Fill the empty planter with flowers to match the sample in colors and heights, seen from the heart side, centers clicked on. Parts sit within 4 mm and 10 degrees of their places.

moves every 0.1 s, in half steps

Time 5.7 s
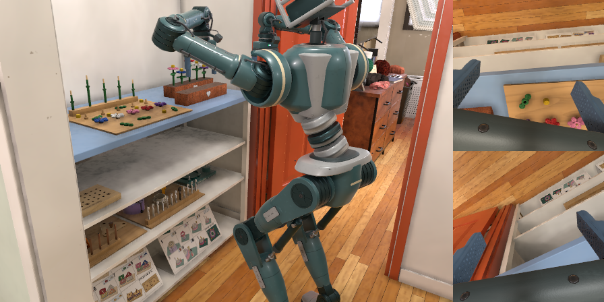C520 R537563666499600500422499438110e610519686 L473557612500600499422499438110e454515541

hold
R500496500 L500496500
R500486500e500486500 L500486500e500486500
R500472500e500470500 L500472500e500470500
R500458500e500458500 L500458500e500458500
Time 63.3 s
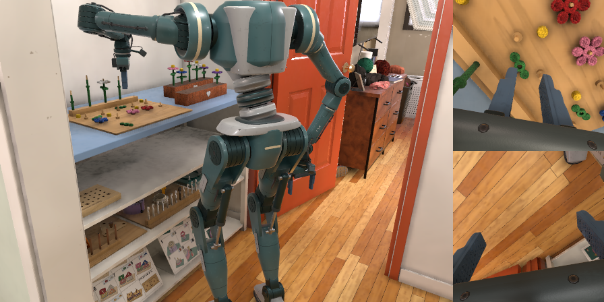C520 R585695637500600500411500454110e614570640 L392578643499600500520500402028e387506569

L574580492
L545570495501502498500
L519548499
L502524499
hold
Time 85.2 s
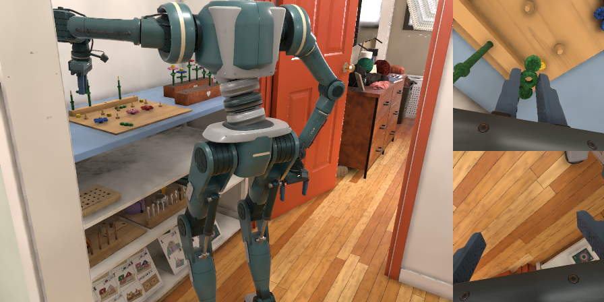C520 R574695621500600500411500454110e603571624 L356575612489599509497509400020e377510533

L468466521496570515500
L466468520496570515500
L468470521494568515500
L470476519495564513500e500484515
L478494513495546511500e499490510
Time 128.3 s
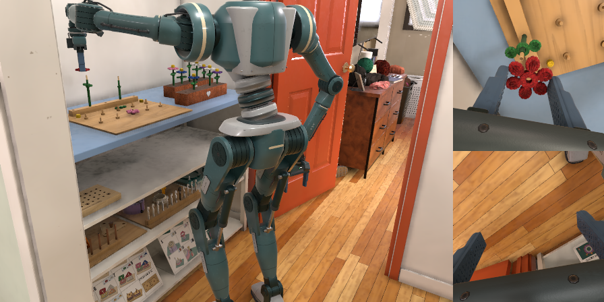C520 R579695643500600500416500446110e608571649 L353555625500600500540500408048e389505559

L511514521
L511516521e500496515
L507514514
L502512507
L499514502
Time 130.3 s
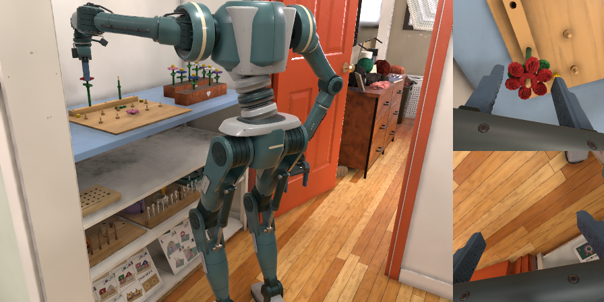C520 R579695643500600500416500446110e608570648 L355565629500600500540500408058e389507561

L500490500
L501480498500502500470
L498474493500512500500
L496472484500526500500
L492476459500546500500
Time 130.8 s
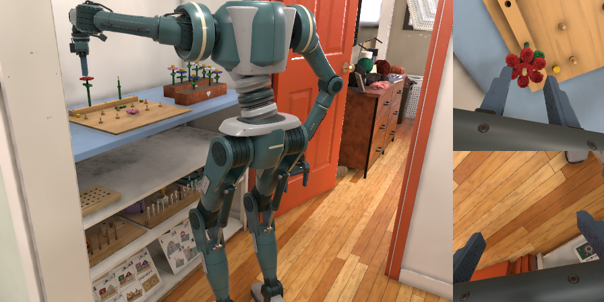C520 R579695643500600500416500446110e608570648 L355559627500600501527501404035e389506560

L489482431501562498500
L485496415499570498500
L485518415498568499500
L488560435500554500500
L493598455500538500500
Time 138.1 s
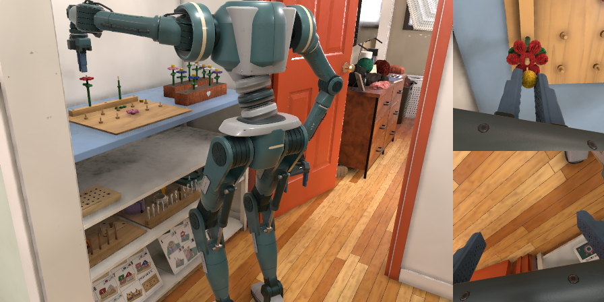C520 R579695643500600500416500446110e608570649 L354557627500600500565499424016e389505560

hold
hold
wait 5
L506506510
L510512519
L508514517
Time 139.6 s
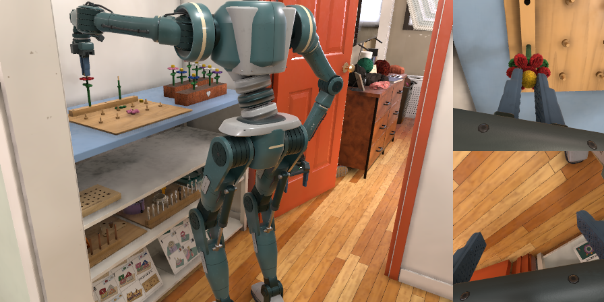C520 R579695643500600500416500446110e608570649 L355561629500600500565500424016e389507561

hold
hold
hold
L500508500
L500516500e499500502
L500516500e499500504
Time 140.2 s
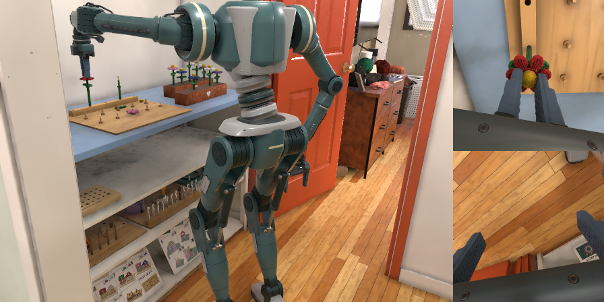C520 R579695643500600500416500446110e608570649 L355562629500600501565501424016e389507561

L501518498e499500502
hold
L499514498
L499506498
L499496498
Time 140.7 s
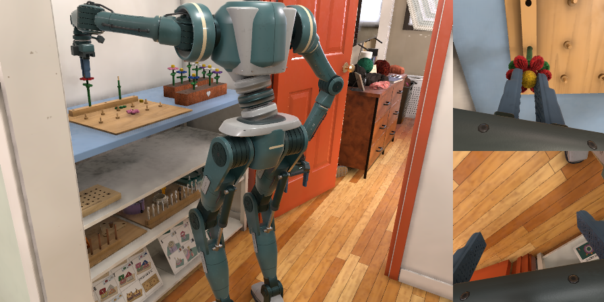C520 R580695643500600500416500446110e608571649 L355563629500600501565501424016e389506561

L501484496
L501472498
L500464500
L500462500498500499500
L502470501498506499500
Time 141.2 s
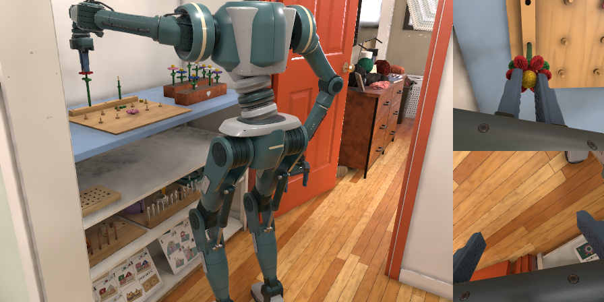C520 R580695643500600500416500446110e608571649 L355556629500600500565500424016e389504562

L505478503500512500500
L523478514500522500500
L544472530500532500500
L570466547500536500500
L591466557500538500500
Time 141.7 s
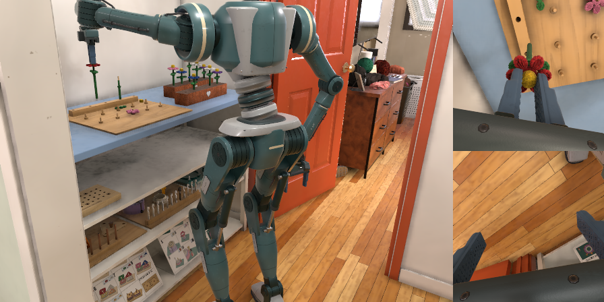C520 R579695643500600500416500446110e608571649 L364548635500600500546500411016e390501564

L600468561501538498500
L601468564501538498500e511476544
L599468563500538500500
L599468563500538500500
L599468563501538498500
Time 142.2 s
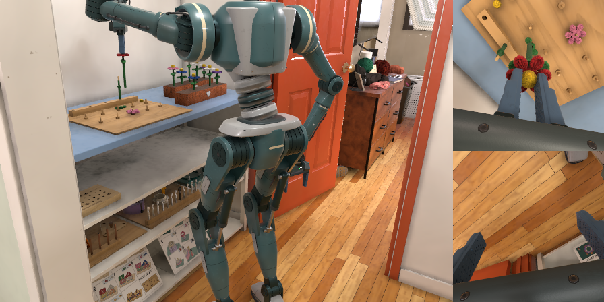C520 R579695643500600500416500446110e608571649 L391540651499600500513500401016e393496576

L599468563501538498500
L599466563500536500500
L600468561500536500500e538474568
L594468560501536498500e543474567
L587470556501534498500
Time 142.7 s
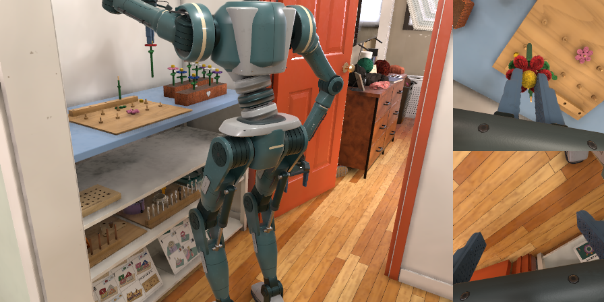C520 R580695643500600500416500446110e608571649 L418531666500600500478500402016e403490594

L569478545500526500500
L548486529500518500500
L523492514502510501500
hold
L500500500
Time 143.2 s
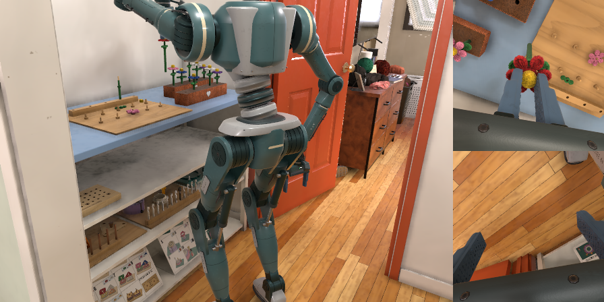C520 R579695643500600500416500446110e608571649 L429528673500600500464500407016e409488602

hold
hold
L500500500 B501496496
B502489489
B504480481
B505474475
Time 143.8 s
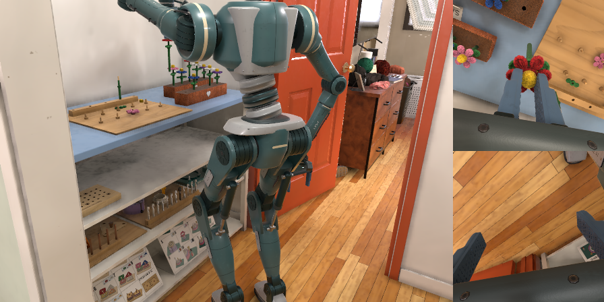C520 R584695644500600500414500449110e613571649 L434528679500600500461500408016e413488608

B506470471
B507468469
B507468469
B506470471
B504475476
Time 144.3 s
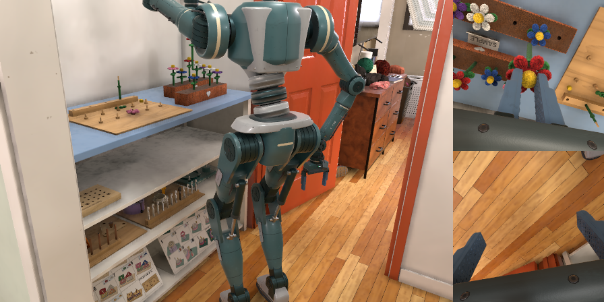C520 R604695648500600500409500459110e633571650 L459528699500600500451500413016e429488631

B503482482
B502490490
hold
hold
hold
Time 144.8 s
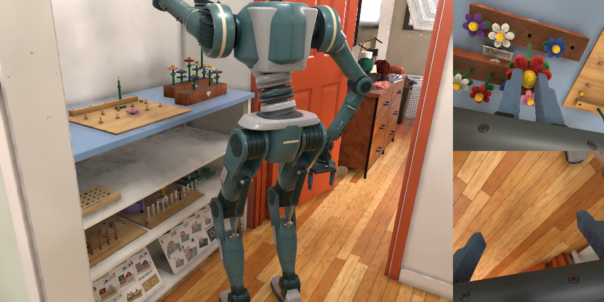C520 R610695649500600500408500462110e640571649 L467528705500600500448500414016e435488638

hold
hold
hold
hold
L500530500
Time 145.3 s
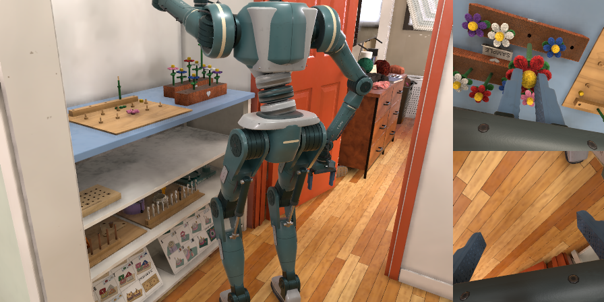C520 R610695649500600500408500462110e640571649 L467528705500600500448500414016e435488638

L501560498
L499574498501500498500
L498568499
L501562498
L502554501
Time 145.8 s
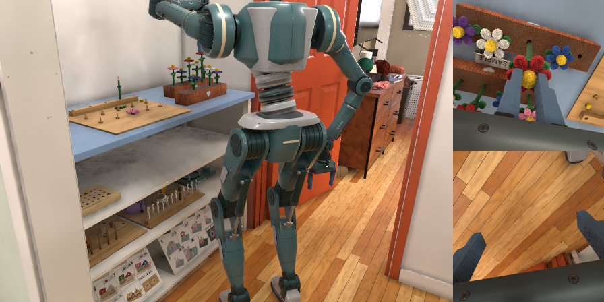C520 R610695649500600500408500462110e640571649 L467546704501600501448501414016e431496638

L502540501
L500524500
L500516500
L500516500
L500518500
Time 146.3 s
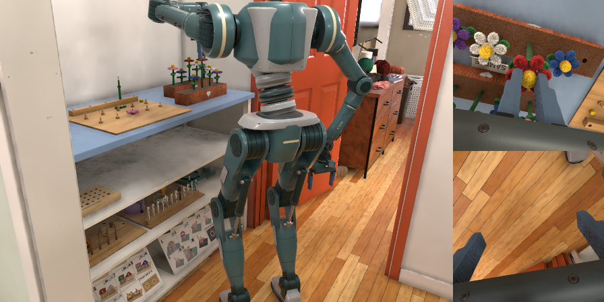C520 R610695649500600500408500462110e640571649 L467552704500600501448501414016e430499638

L501516498
L500510500
L500504500500500500500
hold
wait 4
L498498499
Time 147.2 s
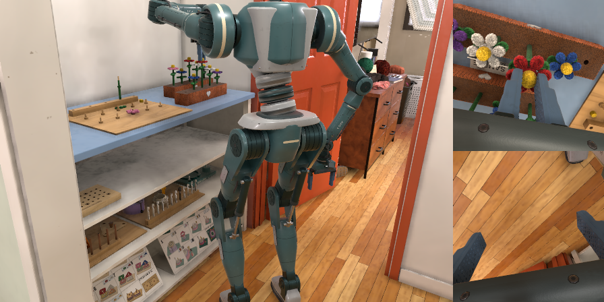C520 R610695649500600500408500462110e640571649 L467554704500600501448501414016e430500638

hold
hold
hold
L501512498
L501522498
L500524500
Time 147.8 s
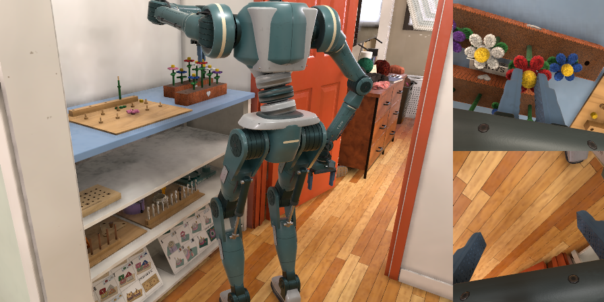C520 R610695649500600500408500462110e640571649 L467556704500600501448501414016e430501638

L498516499500500500511
hold
hold
L500500500
L500498500
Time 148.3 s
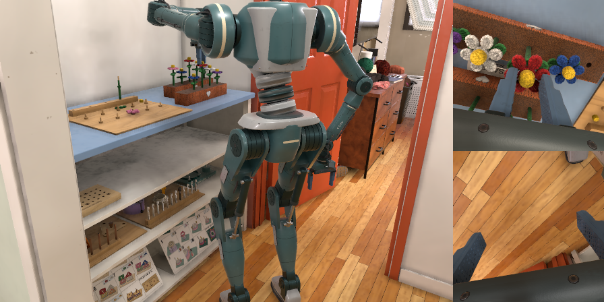C520 R610695649500600500408500462110e640571649 L467558704500600501448501414027e429502638

L500486500
L500472500
L500468500500494500500
L497472497500486500503
L477476484498472499500e489478480
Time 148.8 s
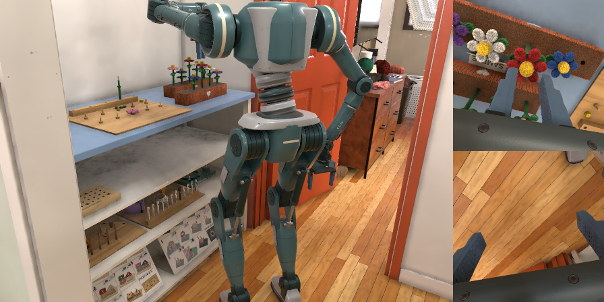C520 R610695649500600500408500462110e640571649 L466552704500600501455501411030e430499637

L455482468498460499500e471482461
L431502449500456500500
L413528436500458500500
L405540430499458498500
L405542430498458499500
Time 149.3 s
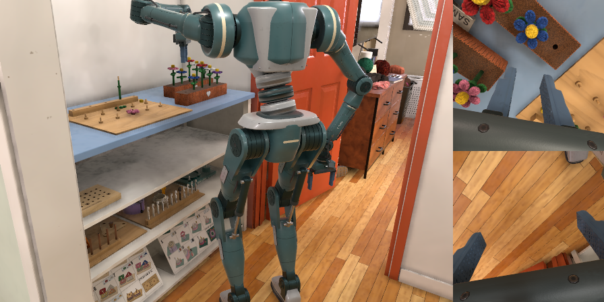C520 R610695649500600500408500462110e639571649 L445556689501600501493501400030e417500621

L405540430498458499500
L405540430500458500500
L405540430500460500500e472518416
L405542430498460501500
L407540430498458499500
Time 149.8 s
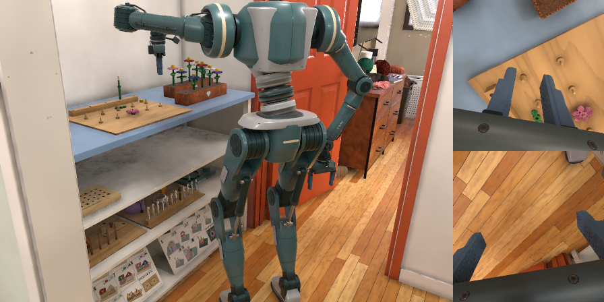C520 R610695649500600500408500462110e639571649 L419567671501600500531500405030e408506598

L405540430500458500500
L405540430499460502500
L403540429498460501500
L405540430498458499500
L407542430500460500500
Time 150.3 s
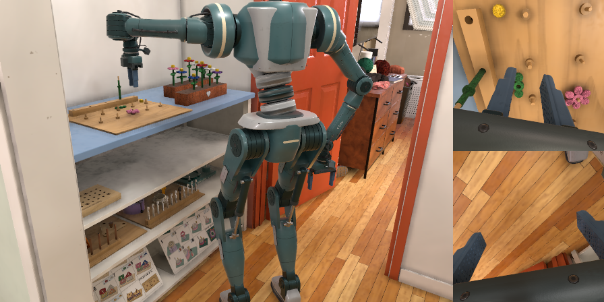C520 R610695649500600500408500462110e639570649 L394578653501600500564499423030e406512580

L421552440499466502500
L438562453499472502500
L461558473499484502500
L484542490499494502500
L499522498
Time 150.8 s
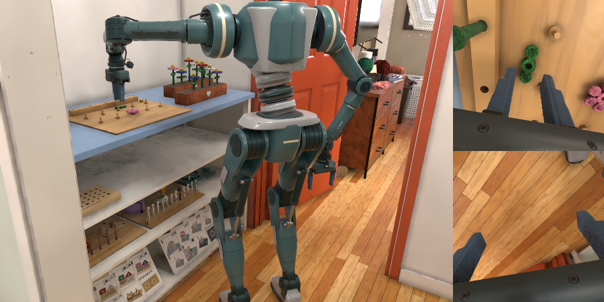C520 R610695649500600500408500462110e640570649 L382591644500600500577500436030e406516576

L500506500500500500500
hold
hold
L503514505e498496506
L502528507501498498500e496498514
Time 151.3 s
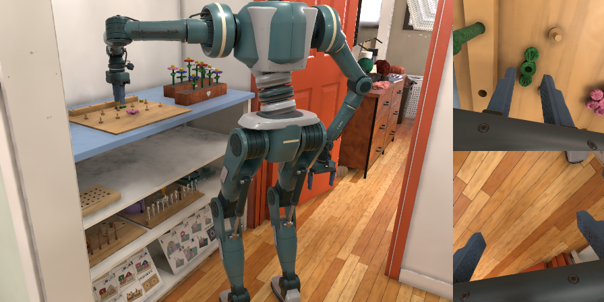C520 R610695649500600500408500462110e639570649 L382593645501600500576499436030e406516577

L501532504
L499526502
L500518500
L501512498
hold
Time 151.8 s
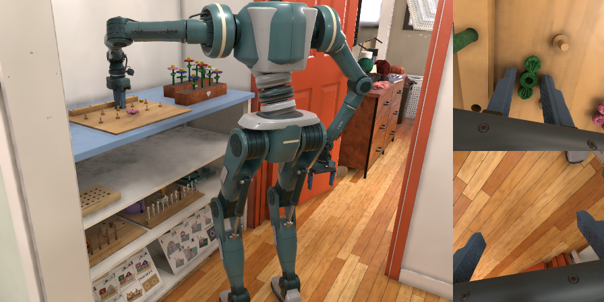C520 R610695649500600500408500462110e640571649 L382599645501600500577499436030e406517579

L500500500
hold
L500500500502500501470
L500500500
hold
hold
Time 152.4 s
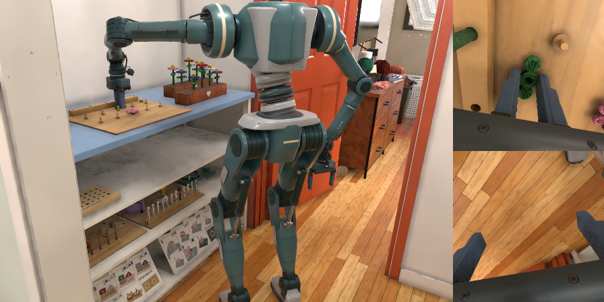C520 R610695649500600500408500462110e640571649 L382599645501600501577500436020e406517579

hold
hold
L500474500500502500500
L500444500499504502500
L499410502499508502500
L499390502500512500500
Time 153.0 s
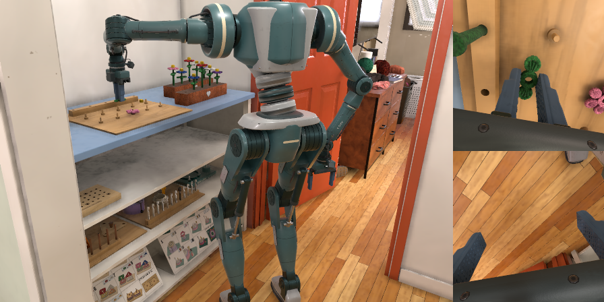C520 R610695649500600500408500462110e640571649 L382588645500600501575501434020e406515575

L499380502500516500500
L498384506501522502500
L493408513503540505500
L489438520502560507500
L488466524501568511500e500482516
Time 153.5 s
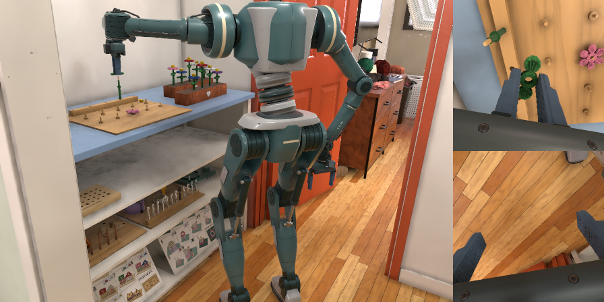C520 R610695649500600500408500462110e640571649 L381561648497600504550505414020e407511574

L487482526501570513500e498488516
L485492525501570513500e498496514
L486502523499570512500e499498512
L485506525499570512500e499500512
L487506526498572514500e498500514
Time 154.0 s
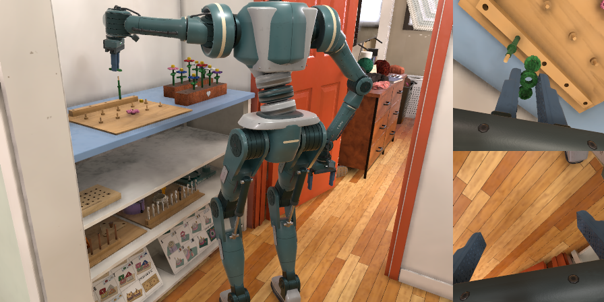C520 R610695649500600500408500462110e639570649 L377559654490599509488507401020e406509578

L487510526498570516500e499500510
L486512523498568516500e500496508
L489512520496556514500e500498508
L492510516497544512500
L496506509498524506500
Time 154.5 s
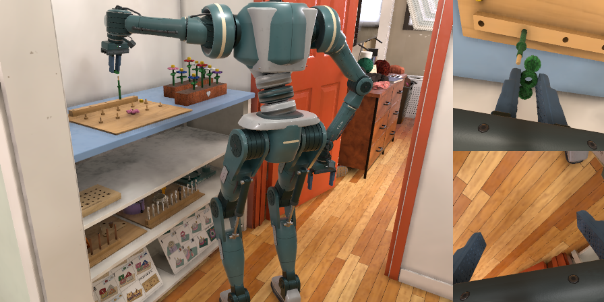C520 R610695649500600500408500462110e640571649 L375562660483598514437500423020e406509580

L497502503499508502500
L500500500
hold
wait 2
L509504504
L518510509
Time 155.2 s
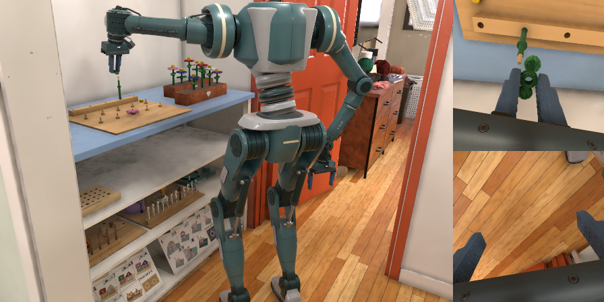C520 R610695649500600500408500462110e640571649 L375563661483598514434499425020e406509581

L518512509
L513510505
L505512503502500499500
L501516502
L500518500
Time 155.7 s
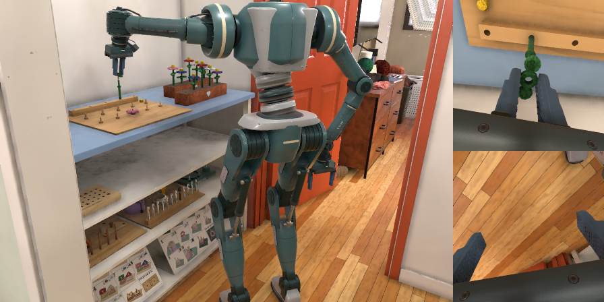C520 R610695649500600500408500462110e640571649 L378566662483597515434500425020e406510581

L501518498
L503516497
L503516497
L502514499
L500514500498502499500
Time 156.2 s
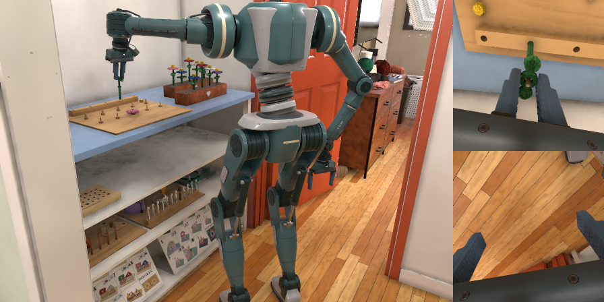C520 R610695649500600500408500462110e640571649 L378571662484597515434500425020e406511581

L498510499490500491500
L498508501484500481500
L497506503481500478500
L497506503481500478500
L499504502487500486500
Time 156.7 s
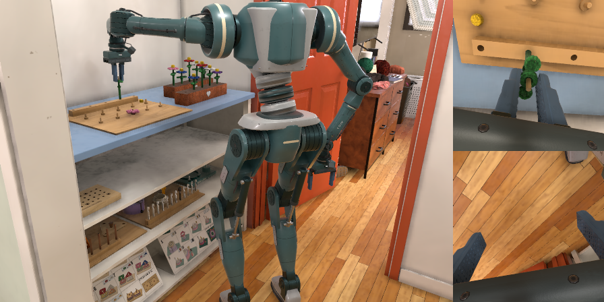C520 R610695649500600500408500462110e640571649 L378573662498600502434500425020e406511592

hold
hold
hold
L498512499
L498522499
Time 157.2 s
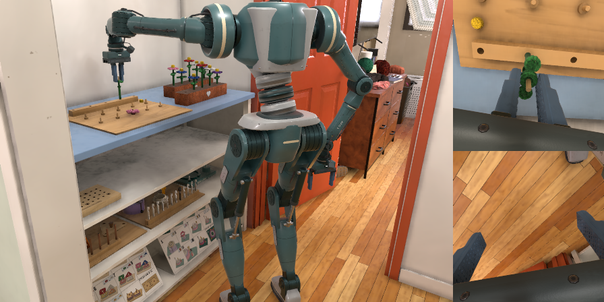C520 R610695649500600500408500462110e640571649 L378574662500600500434500425020e407511593

L501522498
L500516500500500500510
hold
hold
hold
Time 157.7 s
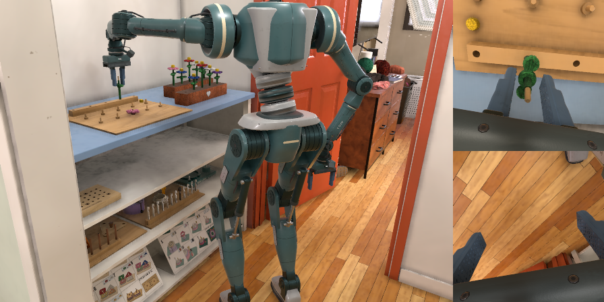C520 R610695649500600500408500462110e640571649 L378577662500600499434500425030e407512594

L500498500
L500486500
L500474500500498500500
L503472497502492501500
L507478487502484501529
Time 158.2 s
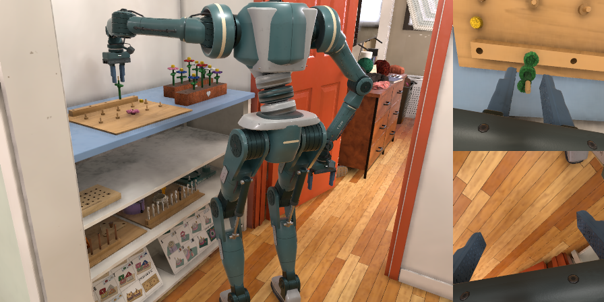C520 R610695649500600500408500462110e640571649 L378573662500600500435500424030e407511593

L525494459500474500500
L543510431501466498500
L555520407501460498500
L562524398500458500500
L565526395500456500500
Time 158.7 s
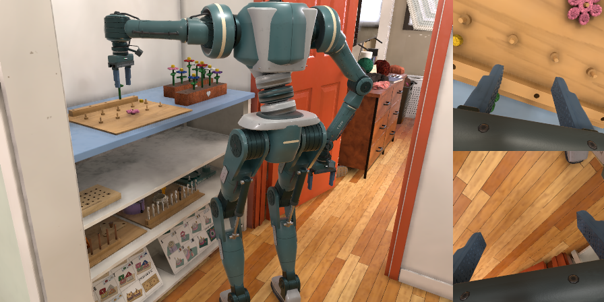C520 R610695649500600500408500462110e640571649 L389576643500600500462500407059e407514570

L562528396501458498500
L555542407501462498500
L544554425499470498500
L528552456499482498500
L511540482
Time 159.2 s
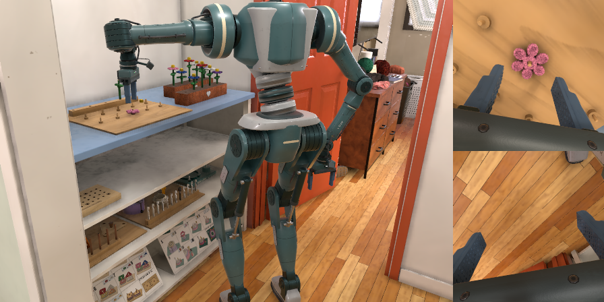C520 R610695649500600500408500462110e640571649 L401587622500600500492500400059e414518549

L503524495
hold
hold
hold
L499514504
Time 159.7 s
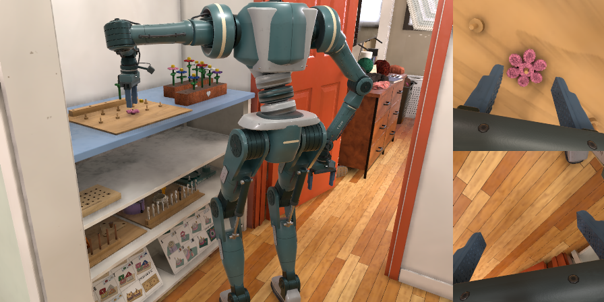C520 R610695649500600500408500462110e640571649 L401590621501600500492500400059e414518549

L499530504500498500500
L499534502
L502526501
L502516501
L500510500
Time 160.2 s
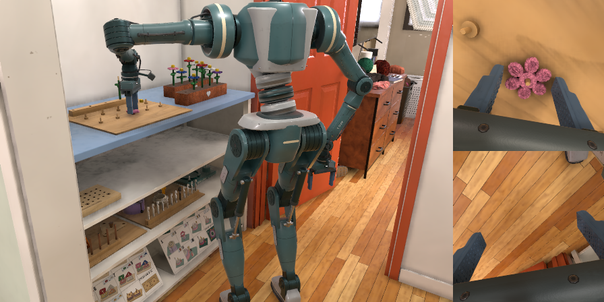C520 R610695649500600500408500462110e640571649 L401597622501600500493500400059e413518551

hold
hold
L500500500500500500477
hold
hold
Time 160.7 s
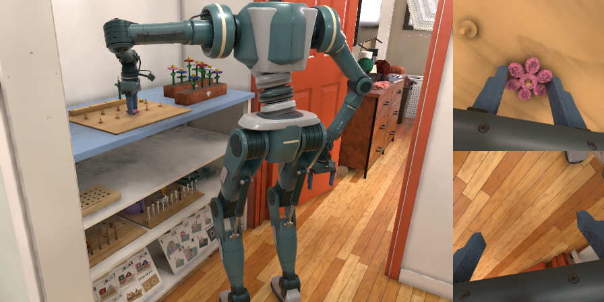C520 R610695649500600500408500462110e640571649 L401597622501600500493500400048e413518551

hold
hold
hold
L500484500
L500468500
L498466501500496500500e506506493
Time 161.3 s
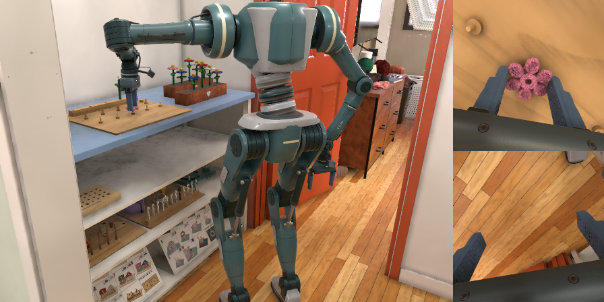C520 R610695649500600500408500462110e640571649 L401593622500600500493500400047e414518550

L494468509500492500500e502504501
L477458531500486500500e490498524
L459444555500480500500
L444436572498478499500
L438430581499476502500
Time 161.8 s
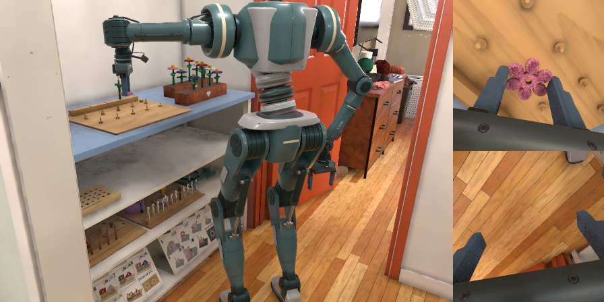C520 R610695649500600500408500462110e640571649 L392579634501600500509500400047e410516559

L437428585499476502500
L437428585499476502500
L440432581500476500500e489468596
L444440572501478502500e496468588
L460470550501486502500e499480566
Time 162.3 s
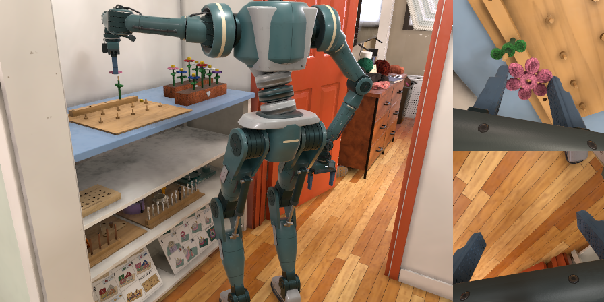C520 R610695649500600500408500462110e639570649 L377561655501600500530500404047e406509584

L478502527499492502500e503492536
L489512510
L495504503
L500500500502500501500
hold
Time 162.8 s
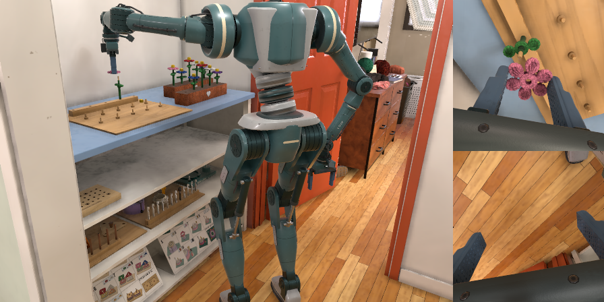C520 R610695649500600500408500462110e640571649 L375563658500600500532500405047e407508589

hold
L507504514
L514510524
L514510524
L510510517
